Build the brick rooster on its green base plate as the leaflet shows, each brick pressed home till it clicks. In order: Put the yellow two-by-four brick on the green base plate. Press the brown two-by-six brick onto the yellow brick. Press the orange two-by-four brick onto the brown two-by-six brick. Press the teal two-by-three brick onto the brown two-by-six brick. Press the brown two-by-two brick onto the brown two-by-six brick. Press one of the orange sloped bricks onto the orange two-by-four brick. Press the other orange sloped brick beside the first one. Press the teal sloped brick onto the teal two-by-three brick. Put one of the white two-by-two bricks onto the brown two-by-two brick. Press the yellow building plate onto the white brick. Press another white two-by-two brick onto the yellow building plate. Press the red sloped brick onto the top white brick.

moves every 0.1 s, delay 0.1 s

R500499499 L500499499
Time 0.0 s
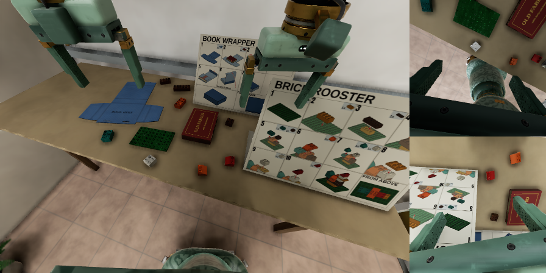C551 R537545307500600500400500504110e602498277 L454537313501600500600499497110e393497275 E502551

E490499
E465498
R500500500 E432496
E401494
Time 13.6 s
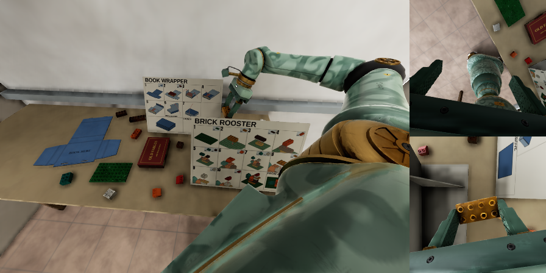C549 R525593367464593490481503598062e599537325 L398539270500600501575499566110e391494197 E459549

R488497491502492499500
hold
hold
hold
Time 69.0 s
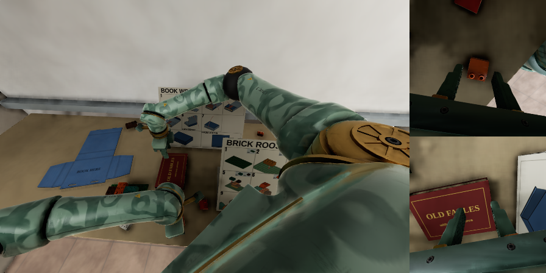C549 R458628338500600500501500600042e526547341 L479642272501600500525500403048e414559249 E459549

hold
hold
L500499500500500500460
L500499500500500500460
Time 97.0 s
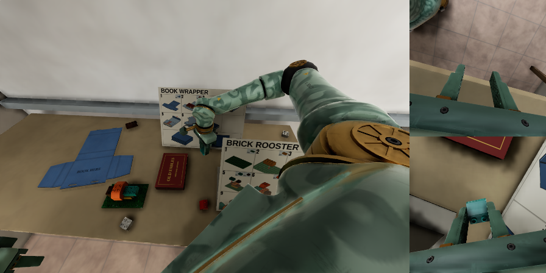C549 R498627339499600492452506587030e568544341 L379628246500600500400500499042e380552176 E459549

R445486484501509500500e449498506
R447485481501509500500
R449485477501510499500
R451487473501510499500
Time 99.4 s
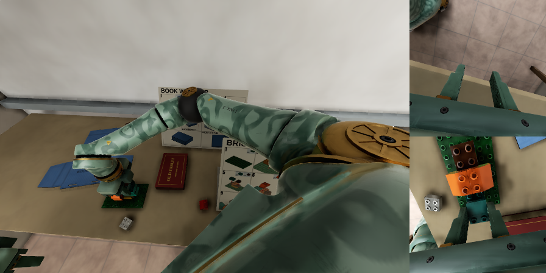C549 R431627296500600501501499600030e495553322 L379628246500600500400500499042e380552176 E459549

R501500499
hold
R502500501
hold
R500501501
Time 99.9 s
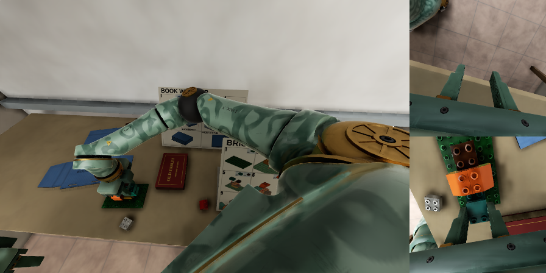C549 R431627296500600501501499600030e495553323 L379628246500600500400500499042e380552176 E459549

R500503500
R500507499
R500509499
R500510499
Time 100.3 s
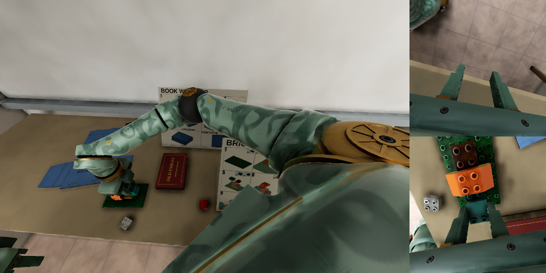C549 R431627296500600501501499600030e495553322 L379628246500600500400500499042e380552176 E459549

hold
hold
hold
R500505499
R500501499
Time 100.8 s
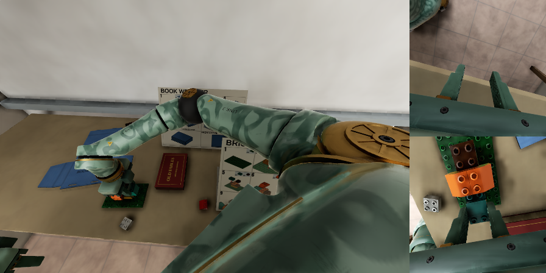C548 R431628296500600501501499600030e495554322 L379628246500600500400500499042e380552176 E459549

R500500499
R500500500500501499512
R501499500
R501499500500500500500
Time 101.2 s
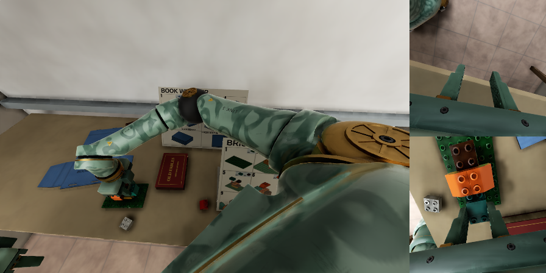C549 R431628296500600500501500600032e495553322 L379628246500600500400500499042e380552176 E459549

hold
R501498500 L501500500500499500500
R504487502 L506500502500494500500
R509477506 L513500506500488500500
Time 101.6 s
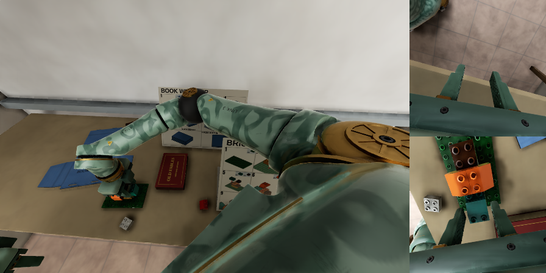C549 R431627296500600500501500600042e496553323 L379628246500600500400500498042e380552176 E459549

R525482519 L524499512500481500500
R542493530 L534499516499476500503
R550499536 L542499521499473500500e498501527
R550502537 L547500523500473501500
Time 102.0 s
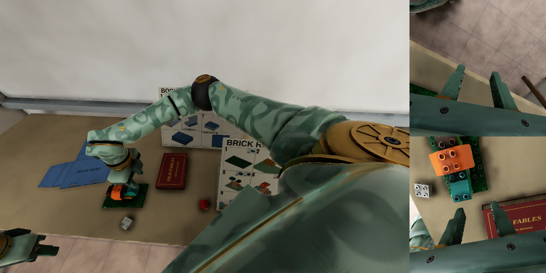C548 R441621304500600501501499600042e506548332 L389628251500600500404500472044e380553181 E459549

R549508536 L549500524500473501500
R547514533 L550499524500472500500
R539516527 L549499524500472500500
R529515520 L547500522500473500500
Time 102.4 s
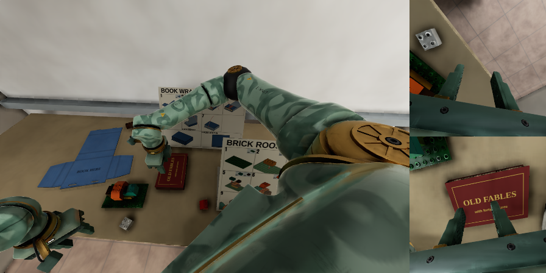C549 R462624319499600501501499600042e528547341 L410628261500600500423500436045e381554197 E459549

R515509510 L540501519501473500503
R504503503 L533502516501474500500
L522510511500481500500
L511517505500489499500
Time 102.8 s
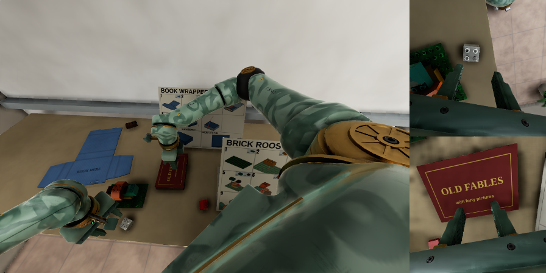C549 R470628324500600500501500600042e535548343 L428628270500600500454500411048e385556213 E459549

L504512501500495499500
L501504500
L500500500
R501499500499500500500
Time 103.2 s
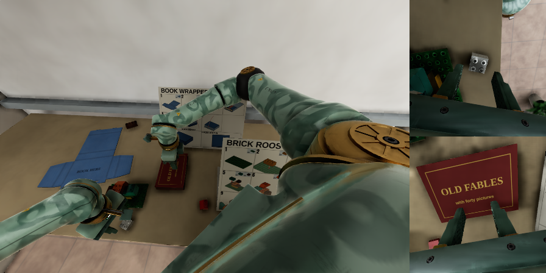C549 R470628324500600500501500600042e535548343 L431633271500600499463500407048e387559216 E459549

hold
hold
L501510498
L501521498
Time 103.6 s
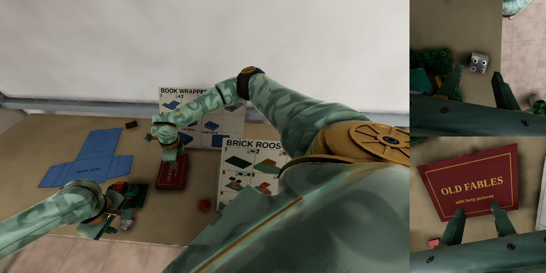C549 R470628324500600500501500600042e535548343 L431633271500600499463500407048e387559216 E459549

L501524498
L500521499501500501500
L500513499
hold
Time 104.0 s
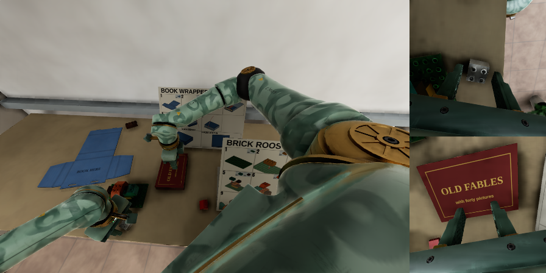C549 R470628324500600500501500600042e536548343 L431642271500600500463500407048e389565215 E459549

hold
L500499499500500500460
L500499499500500500460
L500499500500500500464
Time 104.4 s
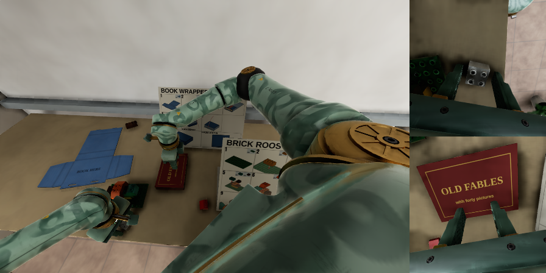C549 R470628324500600500501500600042e535548343 L431644270500600500463500407036e389566215 E459549

hold
hold
hold
L500486500
L498471503499499500500
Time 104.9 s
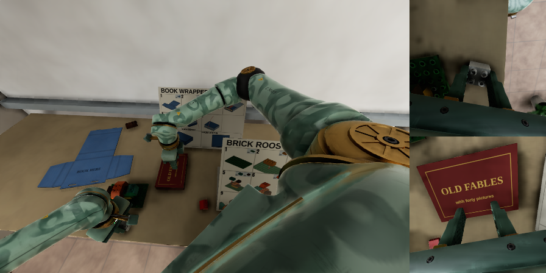C549 R470628324500600500501500600042e535548343 L431643270500600500463500407030e389566215 E459549

L490460512497495500500
L483455521496491499500
R500500500 L477455529497488500500
L473458534499486501500
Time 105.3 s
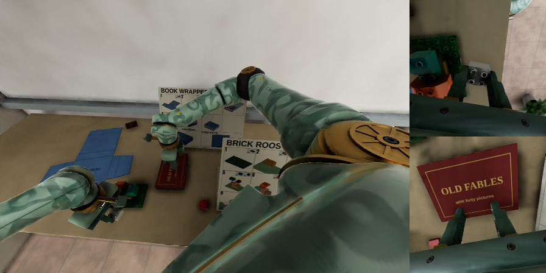C549 R470628324500600500501500600042e535548343 L425625277500600496472497404030e387555218 E459549

L470467538501484501500
L470479540503483501500
L478499530504487502500
L487515517503492502500
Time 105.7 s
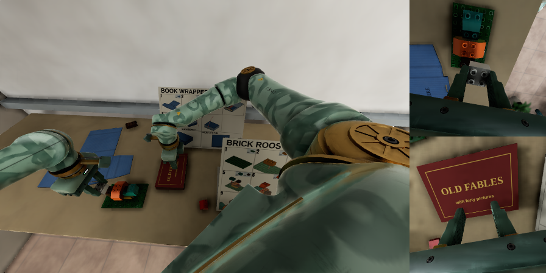C549 R470628324500600500501500600042e535548343 L413613293500600498495498400030e389546225 E459549

L495515507
hold
L500501500501500500500
L500500499
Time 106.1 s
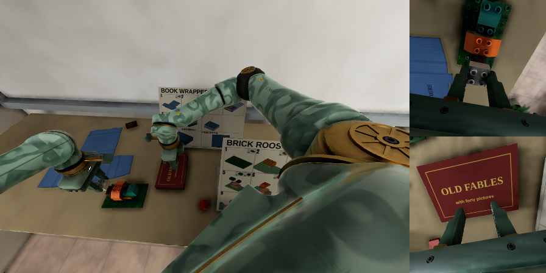C549 R470628324500600500501500600042e535548343 L411618296499600500500500400030e391549228 E459549

L500501499
L501507499
L501513500501499500500
L501515500
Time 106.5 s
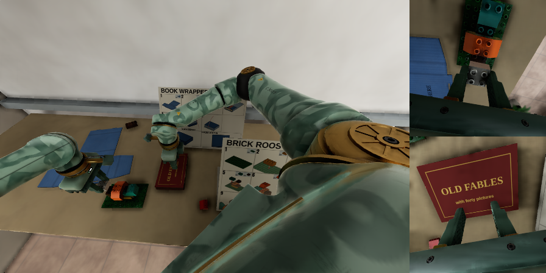C549 R470628324500600500501500600042e535548343 L411620296499600500500500400030e391550227 E459549

L500514500
L501509499
hold
hold
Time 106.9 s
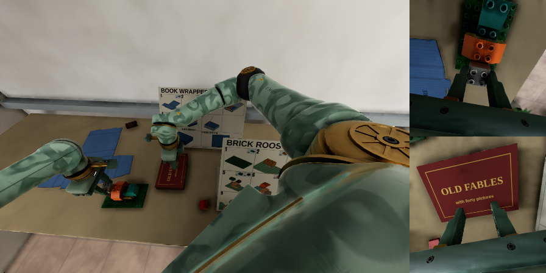C549 R470628324500600500501500600042e535548343 L411625296499600501501501400030e391554227 E459549

hold
L503501500
L505503500
L504503500
L501502500
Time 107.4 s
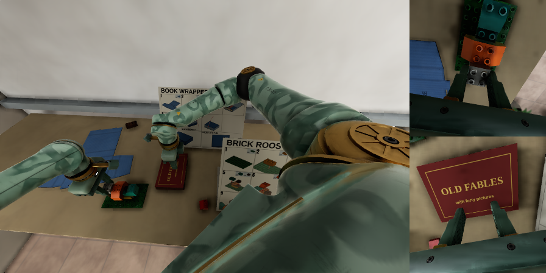C549 R470628324500600500501500600042e535548343 L412626296499600501501501400030e392554228 E459549

L499502500
hold
L500500499
hold
L501501499
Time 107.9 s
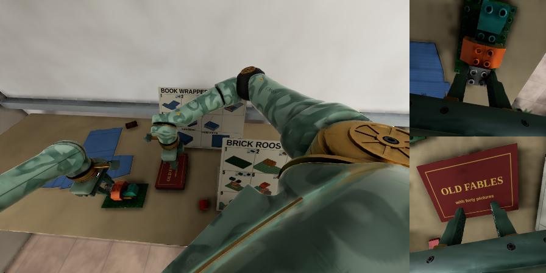C549 R470628324500600500501500600042e535548343 L412627296499600501501501400030e392555228 E459549

L502501500
L501501500
L500501501
L500504500
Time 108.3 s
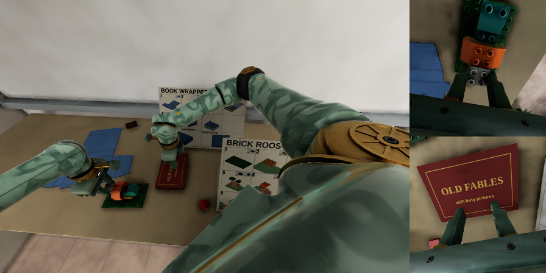C549 R470628324500600500501500600042e535549343 L412627296499600501501501400030e392555228 E459549

L500508499
L500510499
L500511499
hold
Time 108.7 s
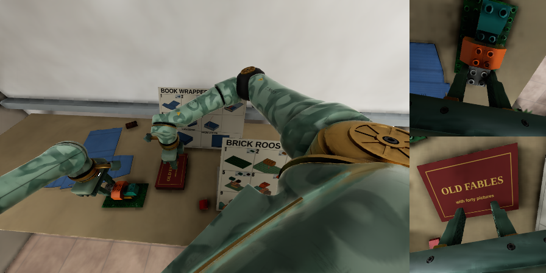C548 R470628324500600500501500600042e535549343 L412628297499600501501501400030e392555228 E459549

hold
L500506499
L500501499
L500500499500500500500
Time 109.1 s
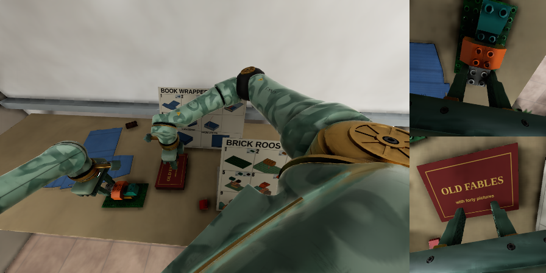C549 R470628324500600500501500600042e535549343 L412627297499600501501501400030e392555228 E459549

L500499499500500500512
hold
hold
hold
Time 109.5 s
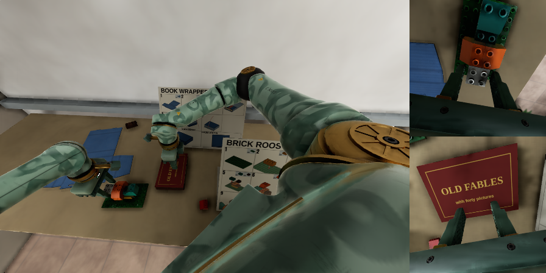C549 R470628324500600500501500600042e535548343 L412627296500600501501501400042e392555228 E459549

R502500500500501500500 L500497499
R508501504500506501500 L501487498500498500500
R516501509500512502503 L503478494500494500500
R526501514499519503500 L508482483500485500500
R532502517498524503500 L511493472500477500500
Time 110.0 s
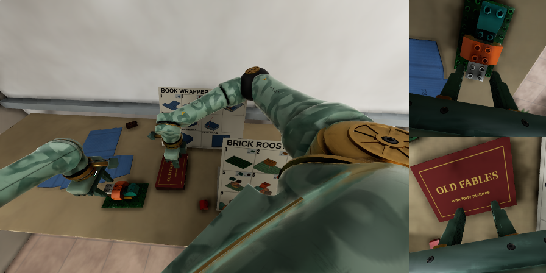C549 R473628326499600500510500599045e540549343 L413622295500600501505501400042e391552227 E459549

R535502519499526503500 L515499463499473500500
R538502520500527503500 L518500456499472500500e487488476
R540500521501527503500 L520500451500471499500
R542499521502526503500 L520499449500471499500
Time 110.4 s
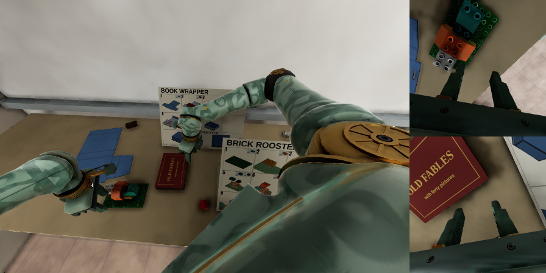C549 R488629335493600500547504588045e560550342 L419621280499600501541501409042e385548218 E459549

R543498519503526502500 L520501449499472499500
R545498518503527501500 L520502451499472499500
R548497516503527502500 L518507455499472499500
R552496514504526502503 L516512461499473500500
